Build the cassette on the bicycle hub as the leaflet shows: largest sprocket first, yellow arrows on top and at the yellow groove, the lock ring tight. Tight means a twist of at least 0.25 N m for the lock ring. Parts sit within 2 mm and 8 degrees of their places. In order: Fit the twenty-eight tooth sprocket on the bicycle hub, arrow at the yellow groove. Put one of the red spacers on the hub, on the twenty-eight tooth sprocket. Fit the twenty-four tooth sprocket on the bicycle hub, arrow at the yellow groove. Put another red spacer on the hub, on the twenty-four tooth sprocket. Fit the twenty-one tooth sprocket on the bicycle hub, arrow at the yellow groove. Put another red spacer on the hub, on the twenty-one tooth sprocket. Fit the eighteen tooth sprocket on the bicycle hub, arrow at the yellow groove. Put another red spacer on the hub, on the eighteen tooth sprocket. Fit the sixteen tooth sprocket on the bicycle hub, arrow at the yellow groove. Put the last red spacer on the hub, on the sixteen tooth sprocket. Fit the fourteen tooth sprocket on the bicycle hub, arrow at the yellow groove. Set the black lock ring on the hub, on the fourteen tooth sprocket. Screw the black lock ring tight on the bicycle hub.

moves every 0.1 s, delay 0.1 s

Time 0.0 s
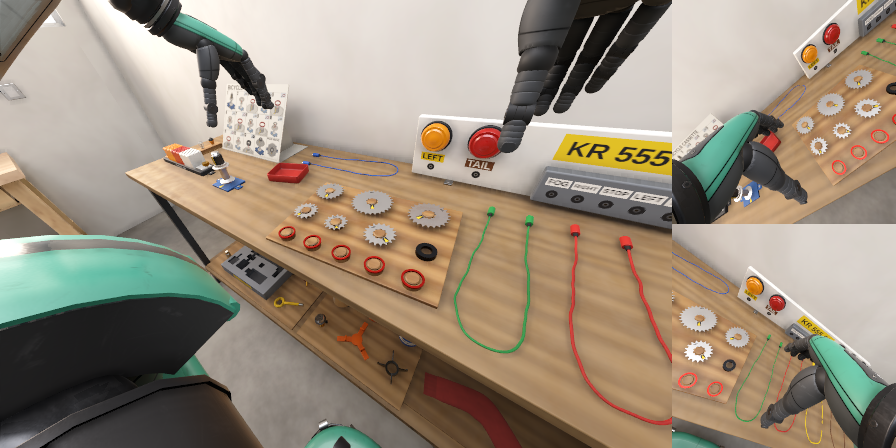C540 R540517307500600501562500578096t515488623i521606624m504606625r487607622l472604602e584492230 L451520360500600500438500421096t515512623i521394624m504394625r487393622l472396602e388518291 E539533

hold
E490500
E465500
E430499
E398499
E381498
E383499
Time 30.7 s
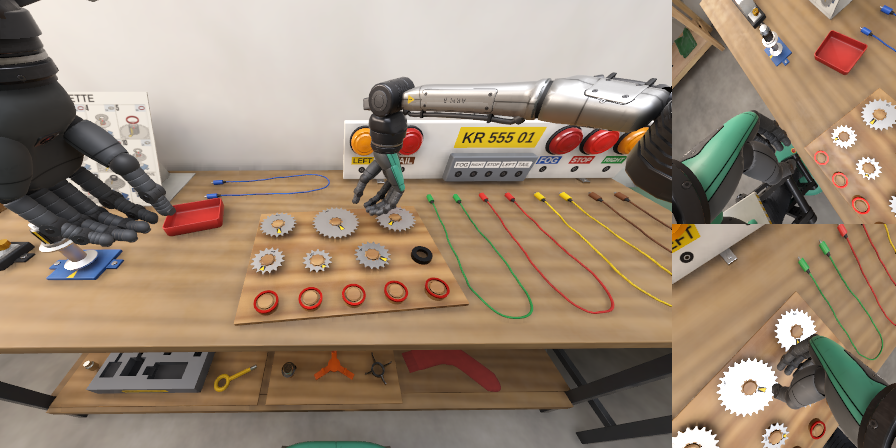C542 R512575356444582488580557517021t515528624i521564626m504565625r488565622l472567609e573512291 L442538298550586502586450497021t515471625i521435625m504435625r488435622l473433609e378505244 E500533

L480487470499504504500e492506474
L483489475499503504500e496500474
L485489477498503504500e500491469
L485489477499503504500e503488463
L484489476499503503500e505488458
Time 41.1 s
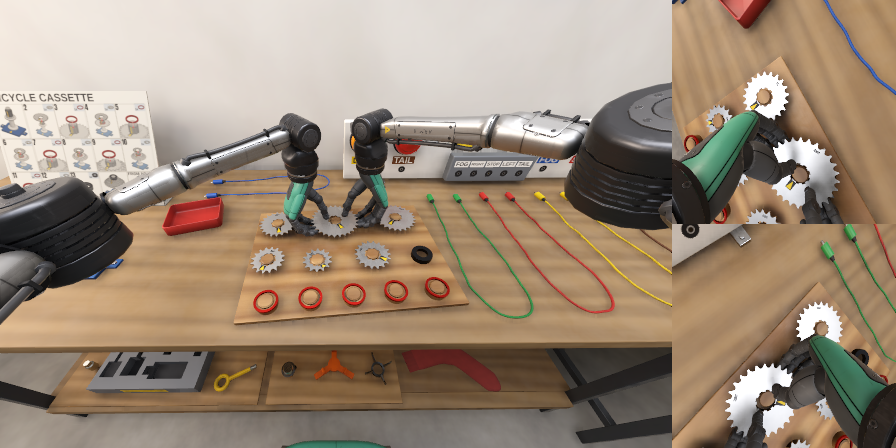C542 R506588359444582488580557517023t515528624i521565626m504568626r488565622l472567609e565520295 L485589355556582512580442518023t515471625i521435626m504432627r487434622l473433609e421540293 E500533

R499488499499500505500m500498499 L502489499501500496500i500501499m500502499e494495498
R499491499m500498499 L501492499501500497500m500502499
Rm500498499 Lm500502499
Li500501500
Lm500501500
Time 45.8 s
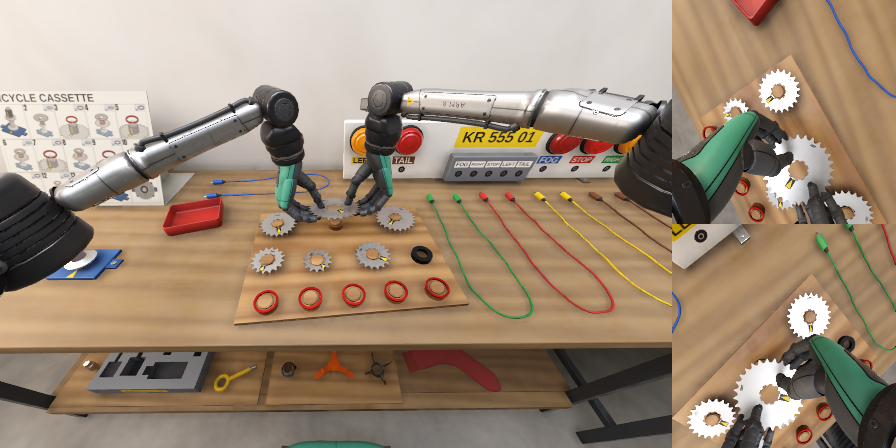C542 R504574354433573486571568516004t516545622i521569625m504560625r487560622l473562609e574516292 L486576351567573515571432516003t516459624i521437625m504445626r488446621l472444609e412538290 E500533

Rr500498499
hold
hold
R499499499
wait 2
Rt499503499i500496499 Lt498494498m500503498
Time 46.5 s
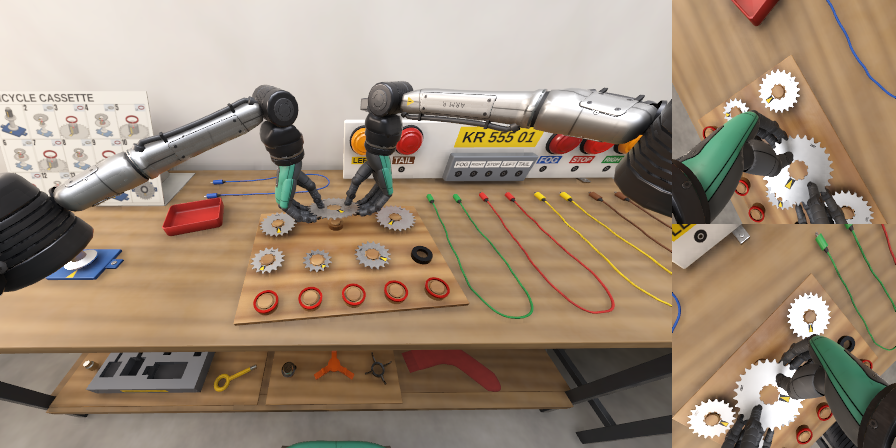C542 R504574354433573486571568515004t516545623i521569625m504559626r487559621l473561609e574516292 L485576350567573515571432516003t516459624i521436625m504445626r488446621l472444609e412538290 E500533

Rt499504499i500495499m500496498 Lt499498499i500502499m500501499r500501500
Lt500501500i500499500m500499500r500499500l500499500
Rt499505498m500495498 Lt500502500i500499500m500499500r500498500l500498500
Rt499501499i500497499m501496498 Lt500502500i500498500m500498500r500498500l500497500
Lt500503500m500498500r500497500l500497500
Lt500504500i500498500m500497500r500497500l500497500
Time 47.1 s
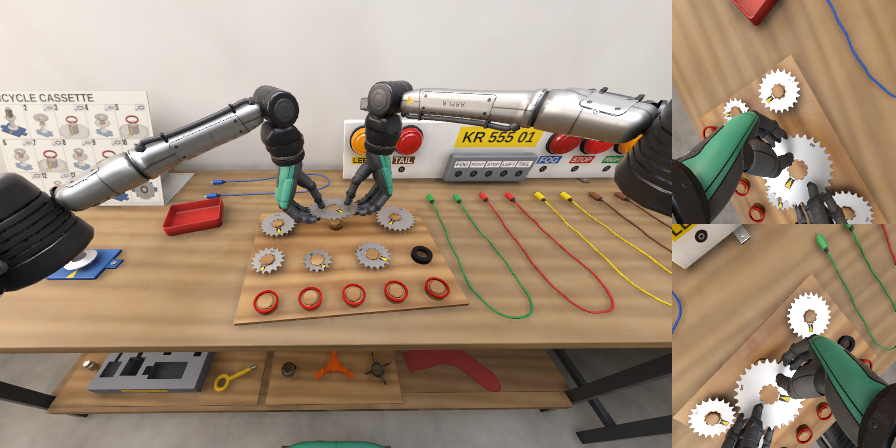C542 R504574354433573486571569516004t516545623i521567625m504559625r487559621l473561609e574516292 L486576350567573515571432516008t516461624i521433626m504443626r487444621l472441609e412538290 E500533

Ri500499500m500497499 Lt500503500
hold
hold
hold
L499499500i500501499
L498499499
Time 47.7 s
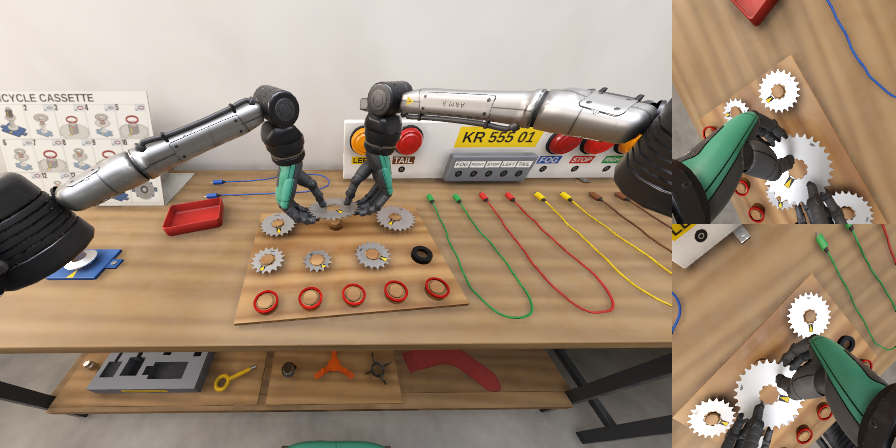C542 R504574354433573486571568516004t516544623i521567625m504558625r487558621l473561609e574516292 L486576350567573515571432516014t516464624i521431626m504440626r487441621l472439609e412538290 E500533

L497499499
L497499499
L497499499
L497499499
hold
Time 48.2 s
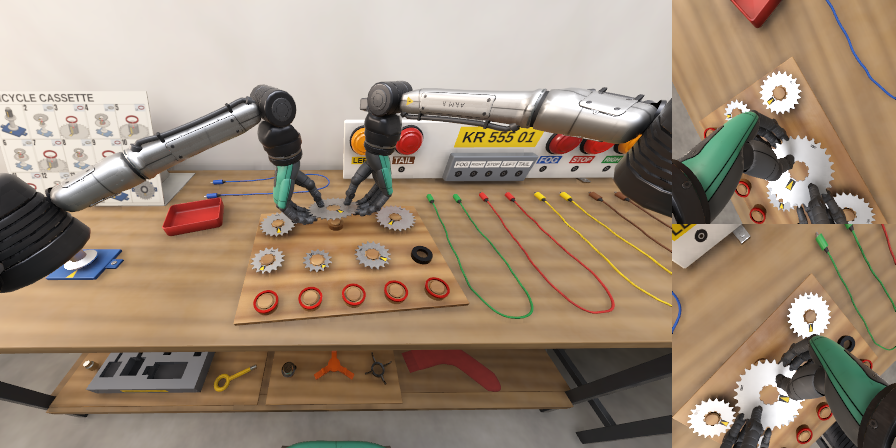C542 R504574354433573486571568516004t516544623i521567625m504558625r487558621l473561609e574516292 L484576350567573515571432516013t516464624i521431625m504440626r487441621l472439609e412538290 E500533

L499500500
Li500501500m500501499
hold
Rt498503500r500501501 Lt499500501i500499501r500502500l500503500
Lt499498501r500504500l500505500
Lr500504500l500506500
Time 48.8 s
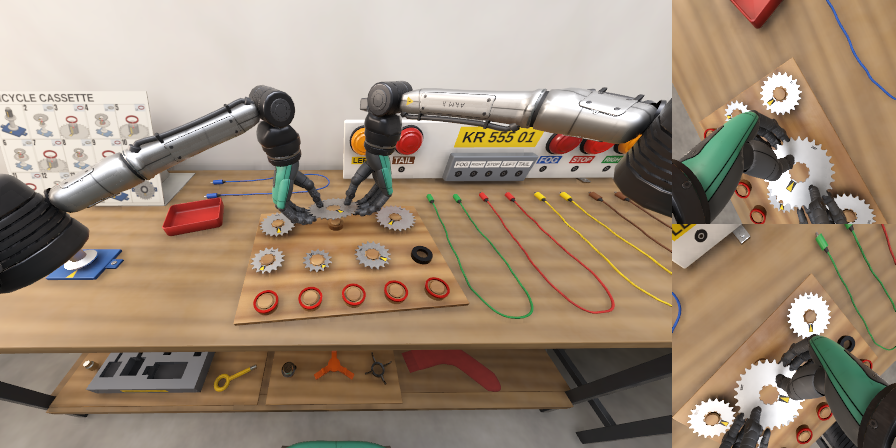C542 R504574354433573486571568516004t516544623i521567625m504558625r487558621l473561609e574516292 L484576350567573515571432516013t516464624i521431625m504440625r487441621l472439609e411538290 E500533

Ri500497500m500497499r500499500l500499500 Lt500495500i500499500r500505500l500506500
Ri500497499 Lt500495500r500499500
Li500502500r500498500l500501500
Rt499504498r500499500 Lt500497498i500505499l501493500
Lt501494497i500507499m500503499
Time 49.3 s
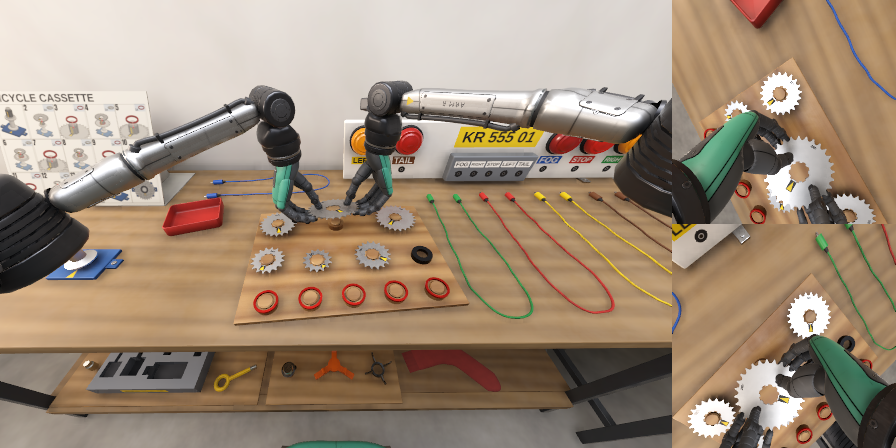C542 R504574354433573486571568515003t515544624i521567625m504558626r487558622l473560609e574516292 L484576350567573515571432516009t515459625i521430626m504440625r487443622l472447609e411538290 E500533

hold
Rt499503499m500496498 Lm500504499r500501499l500499500
Lt500497499
hold
hold
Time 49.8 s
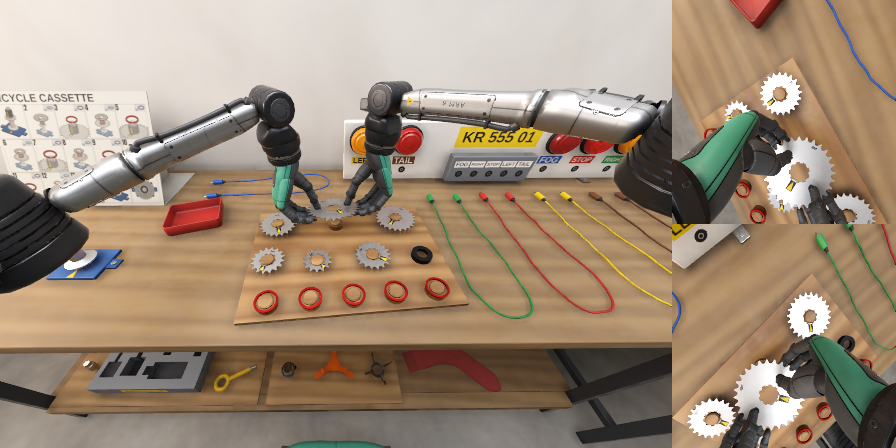C542 R504574354433573486571568516003t515544623i521567625m504558626r487558622l473560609e574516292 L484576350567573515571432516004t516456623i521433625m504441625r487442621l473440609e411538290 E500533

R501492493501501500500 L500492495501502500500
R501485486503503500500 L501485489503504500500
R502477479504505500500 L501478483505505501500
R502474473505506500500e522479484 L502475479505506501500e489488495
R503473466506507501500e525478480 L502473473506508501500
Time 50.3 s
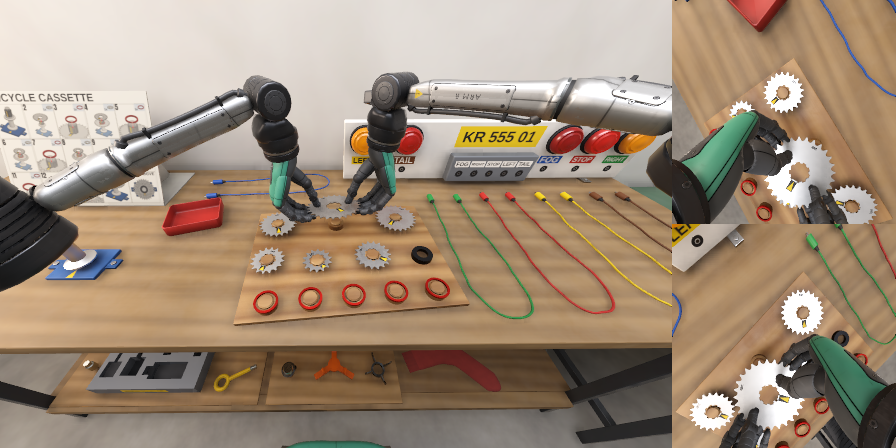C542 R505569349432573491572568515003t515544623i521567625m504558626r487558622l473560609e579512289 L484571347567573515572431511004t516456623i521434625m504441625r487442621l473441609e409537288 E500533

R503475460507508501500 L503475467507509501500
R504479455507508500500t499504499 L503478463507509501500t499496499i500504499m500503498
R504482453507508500500t499505498i500497500 L503482461507508501500t499495498i500505498m500504498
R503486456506507501500t499506497i500496499m501495497 L503486463506508501500t500494498
R503489461505507501500 L503489467505507501500
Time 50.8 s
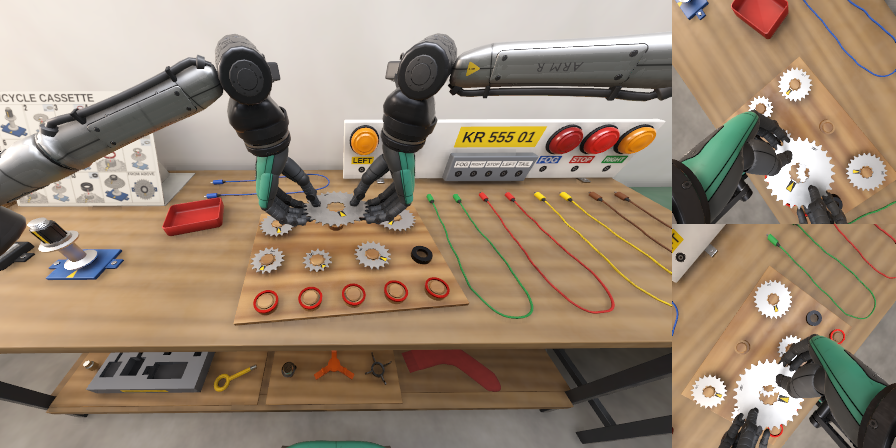C542 R506558330431572509573568513003t515544623i521567625m504558626r487558622l473560609e593503277 L486559331568572514573432492004t515456623i521434625m504442625r487442621l473441609e401532285 E500533

R503492468504505500500r501498499e512491483 L502492473504506501500t500494498
R502494475503504500500 L501494479503505501500
R501497485 L501497488502503501500
hold
L500500500
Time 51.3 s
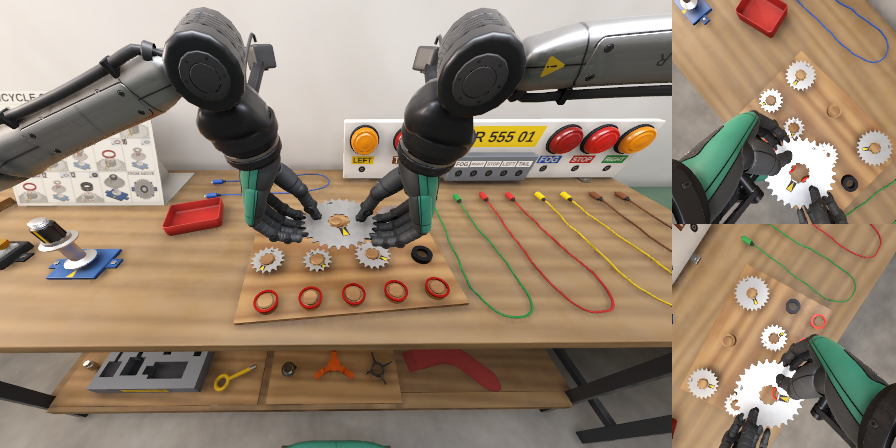C542 R508554316431570521572568512003t515544623i521566624m504558625r488558621l473560609e599499269 L487555318569571513572434480004t515457623i521434625m504442625r487442621l472441609e398531282 E500533

hold
R500499500500500499500
hold
B500501500
B500505500
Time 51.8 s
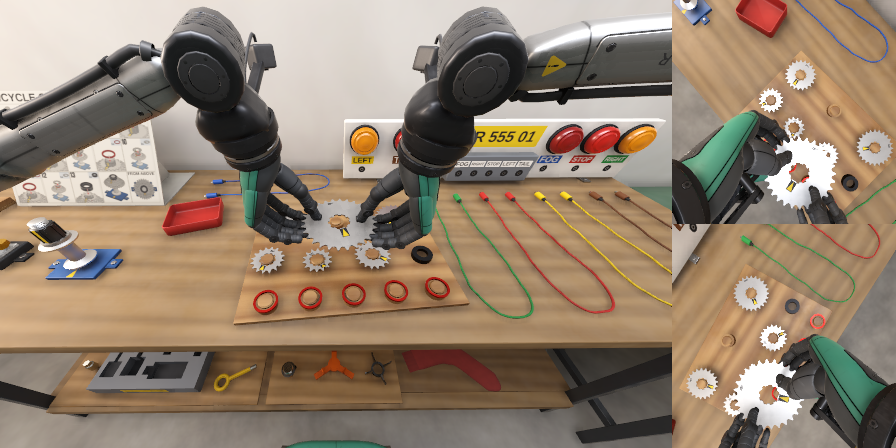C542 R508554316432570521573568512003t515544623i521566624m504558625r488558621l473560609e599499269 L487555318569571513572434480004t515457623i521434625m504442625r487442621l473441609e398531282 E500533

B499511500
B498518500
B498524500
Lt499495498i499504500m501504498 B498530500
B497536500
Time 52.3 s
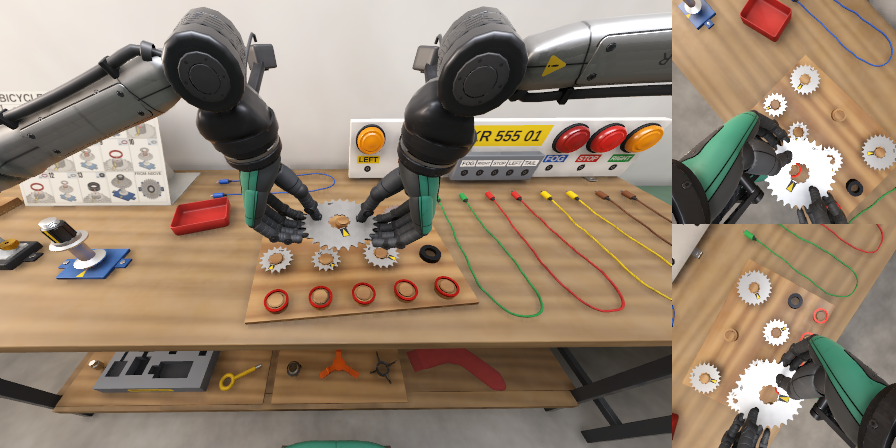C542 R508554316432570521573568512003t515544623i521566624m504558625r488558621l473560609e598499269 L487555318569572513573434480004t515457623i521434625m504442625r487442621l473441609e398531282 E500533

B496541500
B496545500
B496549500
B496554500
B496557500
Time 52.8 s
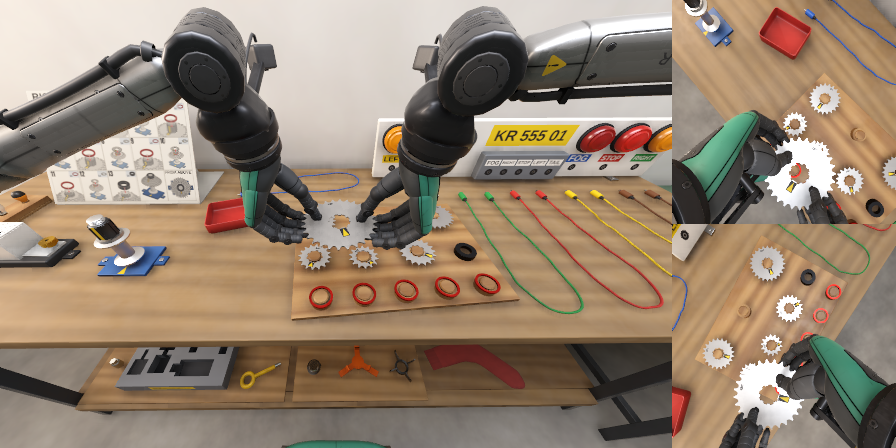C542 R508554316432570521573568512003t515544623i521566624m504558625r488557621l473560609e599499269 L487555318569572513573434480004t515457623i520434626m505442625r487442621l473441609e398531282 E500533

L498499500500500501500 B496560500
B495562500
B495565499
B494566499
Rt500507498i500497500m500495498 B495566500
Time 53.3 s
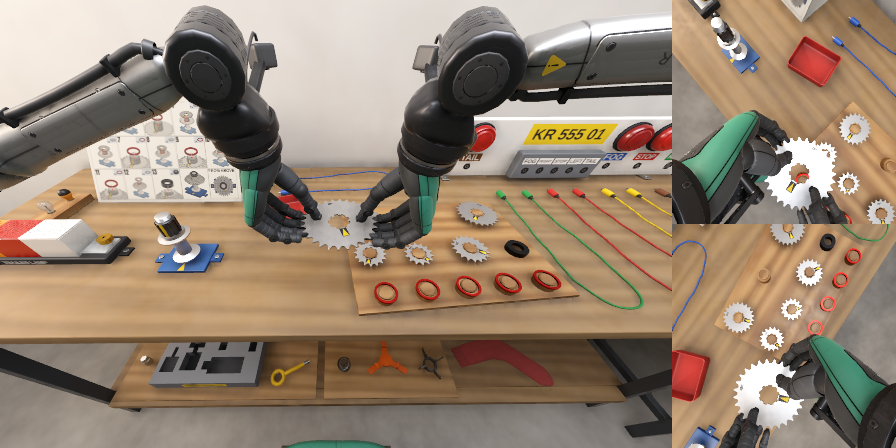C542 R508554316432570521573568512003t515544623i521566624m504558625r488557621l473560609e599499269 L487555318568572513573435481004t515457623i520434626m505442625r487442621l473441609e398531282 E500533

B494566500
B495565500
L501500500 B495564500
B495562500
B495560500
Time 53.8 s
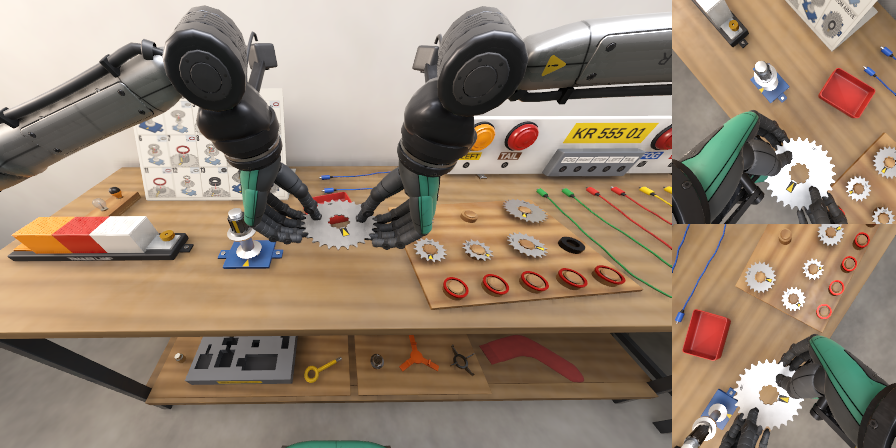C542 R508554316432570521573567512003t516545623i521567625m504558626r488557621l473560609e599499269 L487555318568572513573434481004t515457623i520434626m505442625r487442621l473441609e398531282 E500533

B495557500
B496554500
B496550500
B497545500
B497540500
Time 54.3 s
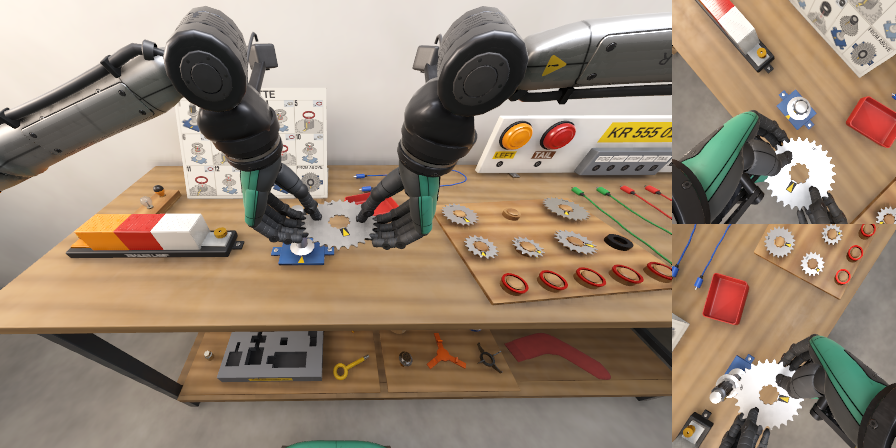C542 R508554316432570521573567512003t516545623i521567625m504558626r488557621l473560609e599499269 L487555318568572513573434481004t515457623i520434626m505442625r487442621l473441609e399531282 E500533

B497535500
B497529500
B498523500
B499518500
B499512500
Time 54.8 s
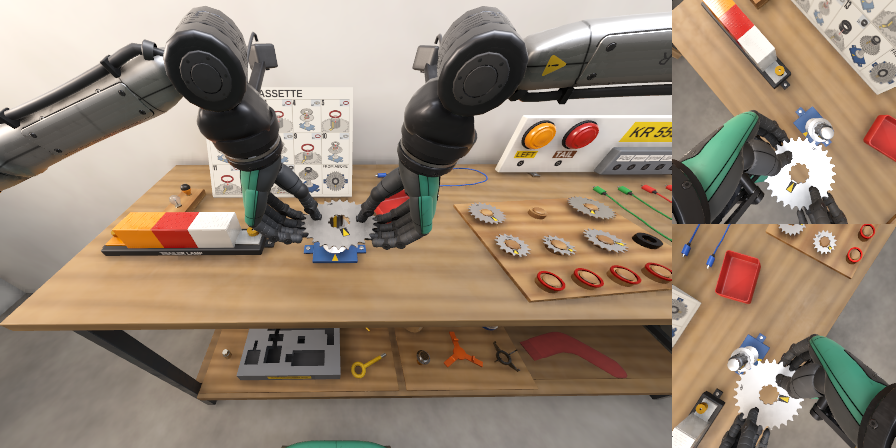C542 R508554316432570521573567512003t516545623i521567625m504558626r488557621l473560609e599499269 L487555318568572513573434481004t515457623i520434626m505442625r487442621l473441609e399531282 E500533

hold
Li501505498m500505497
hold
hold
hold
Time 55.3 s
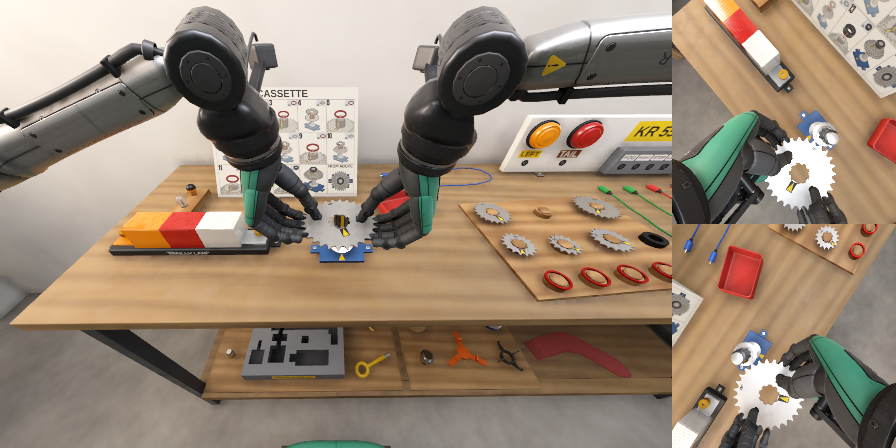C542 R508554316432570521573568512003t516545623i521567625m504558626r488557621l473560609e599499269 L487555318568572513573434480004t515457623i521434625m504442625r487442621l473441609e398531282 E500533

hold
R500499506500503500500 L500499508500503500500
R502500513500505500500 L503499518500506501500
R503500520500508499500 L504500527500508501500
R503501524500510499500 L504501533501509501500i500504499r501502499
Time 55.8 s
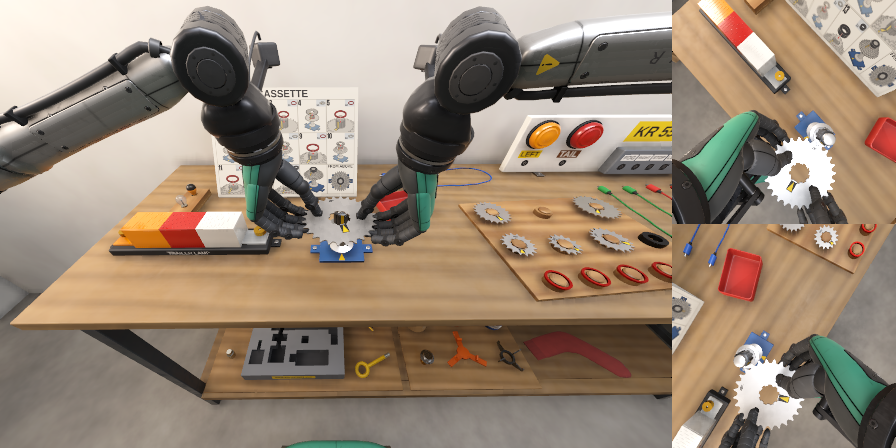C542 R508554318432570523573568509003t516545623i521567625m504558626r488558621l473560609e598499270 L488555321569572510572434478003t515457623i521435625m504442625r487442621l473441609e399531283 E500533

R502501527500511500500 L504501537501511500500
R501503528501512500500 L505502538501512500500
R501505524501511500500 L505505533501511501500
R501509518501509499500 L505508526501509501500
R500511509500507499500e492498505 L504511516501507500500
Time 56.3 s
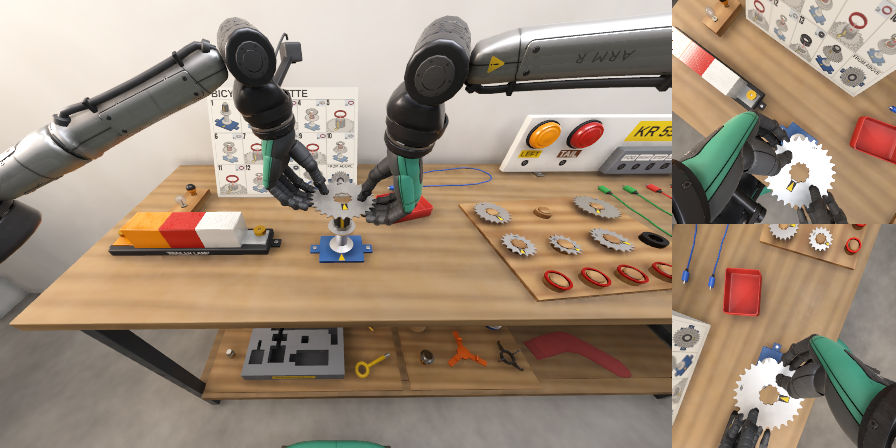C542 R509555332438570536573568496003t516545623i521567625m504558626r488558621l473560609e593499274 L489556338569572498567435464003t516457623i522434625m504442625r488443621l473441609e406532287 E500533

R499512502500506500500 L502512507501505500500
R499507499
L500502499
R500500499500500499500t500505498i499495499m500494497r499499500
L501500499
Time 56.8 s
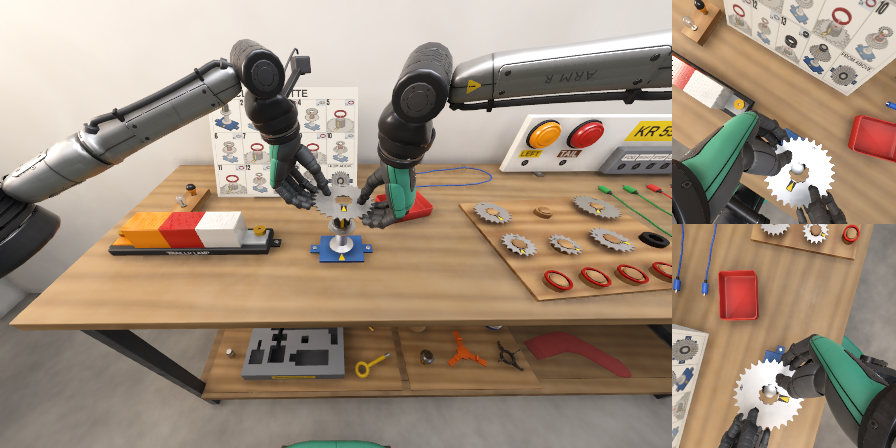C542 R509560334441569541573568490003t516545623i521568625m504558626r488558621l473560609e591499276 L490560343569572493564435459003t515456623i522434625m504442625r488443621l472441609e407534288 E500533

hold
hold
R499503500499500498500 L499504499499500499500
R498506500499499497500 L498509499499500498500
R498509500 L498511500
R498509500 L500509500e497501498
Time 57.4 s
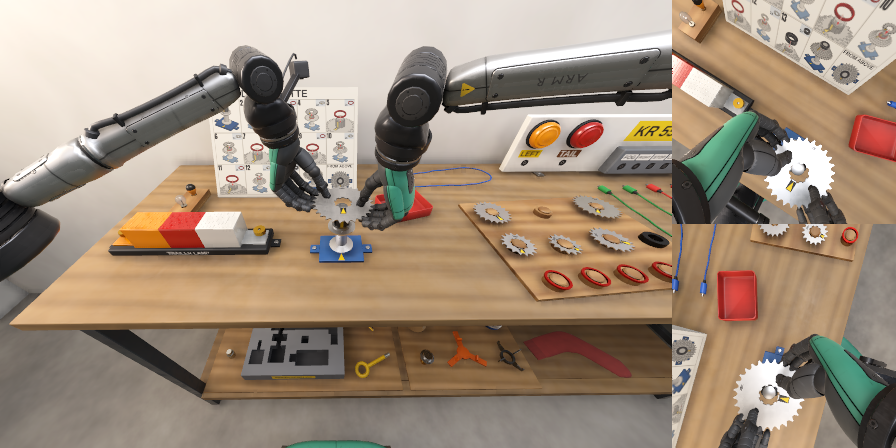C542 R509561334442571540574566490003t515545623i520567625m504558626r487558622l473560609e590499277 L490562342570571493563434460003t515456623i522434625m504442625r488443621l473441609e406535288 E500533

R500508500 L501508499
R500506500 L501506499
R500505500 L501505499
R500504500 L501504500
L501502499500499500500
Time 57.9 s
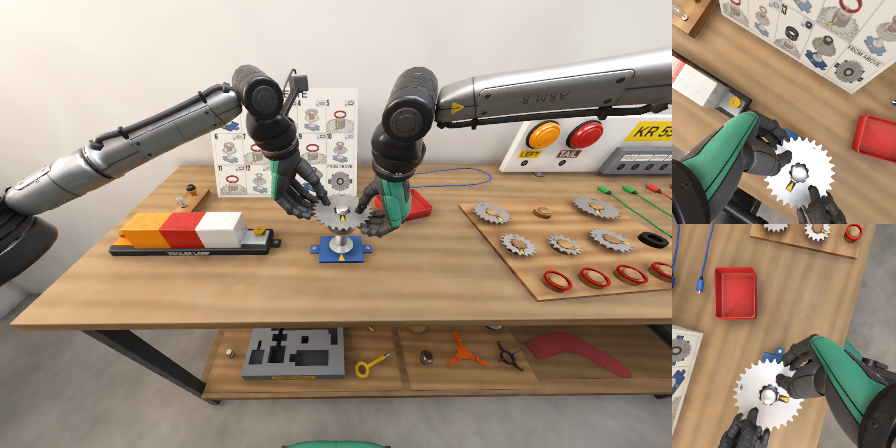C542 R509565334442571540575566490003t515545623i520567625m504558626r487558622l473560609e589501278 L490566343570571493563433460003t515456623i522434625m504442625r488443621l473441609e405537287 E500533

R500502501500499500500 L501502499
R499500501500500500500 L500500500500500500500
R499500499500502499500 L500500501500502501500
R498499498 L500499500
L500499499
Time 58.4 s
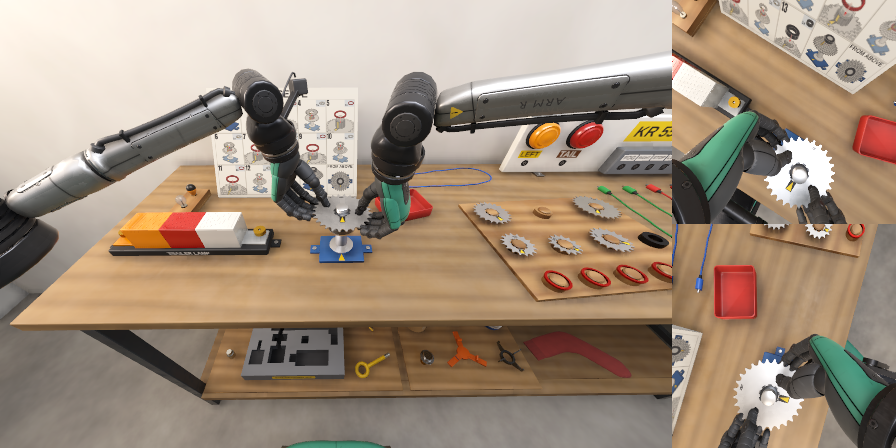C542 R509566335442571540574566490003t515545623i520567625m504558626r487558622l473560609e589501278 L490567343570571492563433460003t515456623i522434625m504442625r488443621l473441609e405537287 E500533

R500499500500499500500 L500499498500499500500
R501499500500497500500 L500499497500497500500
R501499500500498500500 L501499498501499500500
R500500499500501500500
L501500500500502500500
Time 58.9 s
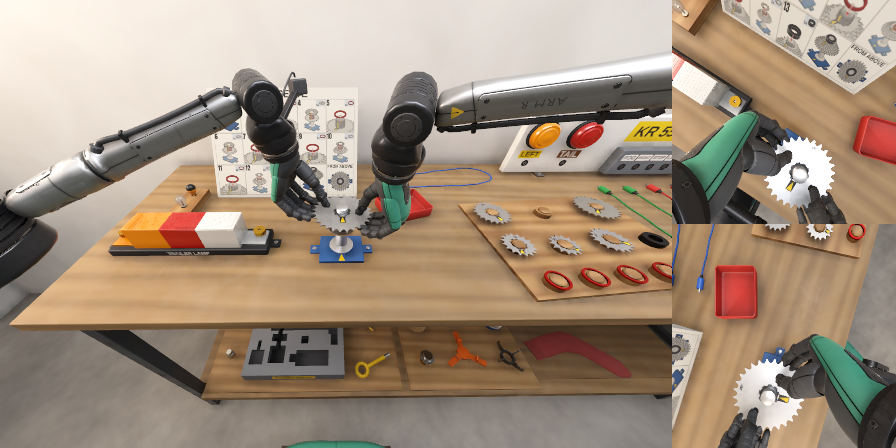C542 R509566334442571539575566491003t516545623i520567625m504558626r487558622l473560609e590501278 L490567342571571493563433461003t515456623i522434625m504442625r488443621l473441609e405537287 E500533

hold
R500500500 L501501500
R500501500
R500502500t499505498 L501502499
R500502500 L501502499
